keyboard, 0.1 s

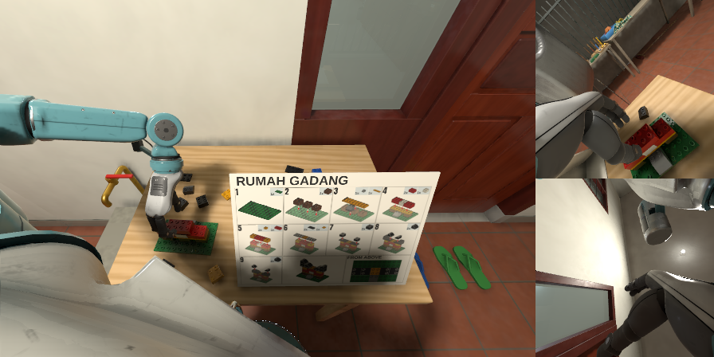R 355 156 70, 24 -38 89, -68 -72 -12, 96, tips 15 -12 123, 21 106 124, 4 106 125. L -236 474 248, 0 100 0, 8 0 100, 45, tips 15 -17 124, 21 -77 125, 4 -77 125. Base. Head 29 52. Camera 586, 0 78 62, 100 0 0

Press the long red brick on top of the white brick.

L> f10 w1 q1
